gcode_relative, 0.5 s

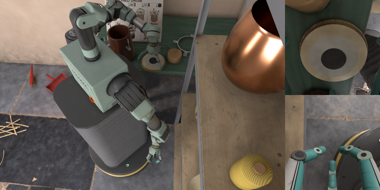R 88 -314 333, -34 -25 -91, -28 95 -15, 36, tips 0 -26 146, 22 13 147, -22 13 147. L 468 122 788, 0 0 -100, -25 -97 0, 142, tips 0 102 133, 88 -51 134, -88 -51 134. Base. Camera -162 -587 1839, 31 43 -85, 77 -64 -4

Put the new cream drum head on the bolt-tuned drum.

T1 G91 G1 X0.0 Y0.0 Z0.0 A0.0 B0.0 C0.0 S35.8
T2 G91 G1 X-2.8 Y-1.9 Z-24.7 A-0.4 B-0.2 C0.0 S142.1
